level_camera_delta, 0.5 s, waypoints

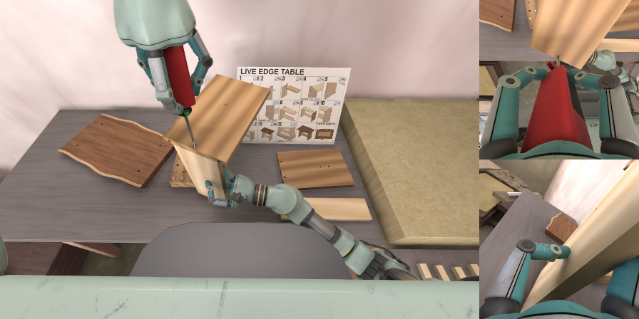R -107 501 259, -98 2 20, 19 -9 98, 98, tips 0 11 125, 66 47 143, -67 42 143. L -101 207 280, 2 100 2, 87 -2 50, 39, tips 0 24 145, 24 -15 146, -27 -15 145. Base. Head 1 55. Camera 1522, 0 82 57, 100 0 0

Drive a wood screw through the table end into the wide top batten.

R500500500501500500498t500509489i501488502m505493502 L500517501499501500485t500468480i458525466m542524469 B500500500
